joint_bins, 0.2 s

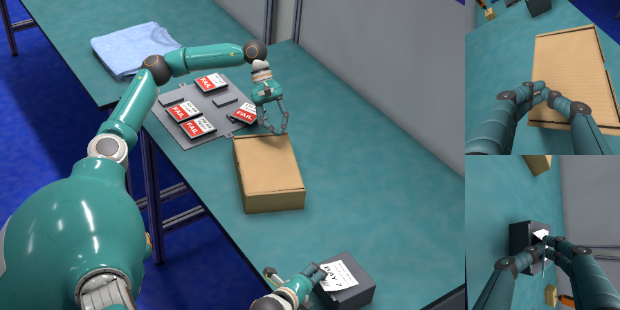R joints 44 95 1 121 101 -37 12, 548 -223 110, 65 62 -44, 45 15 88, 0, tips 0 -3 144, 12 7 146, -12 7 146. L joints 113 91 -67 81 -46 79 -167, 573 287 124, 19 -64 -74, -96 3 -27, 0, tips 0 4 144, 12 -4 146, -12 -5 146. Torso joints 367. Base. Camera 180 -1086 1327, 14 72 -67, 98 -17 2

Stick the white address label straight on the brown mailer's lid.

151 134 120 124 137 118 132 0 128 125 130 128 128 128 128 130 129 128 128 128 128 128 128 128 0 128 128 128 128 128 128 128 128 128 128 128 128 128
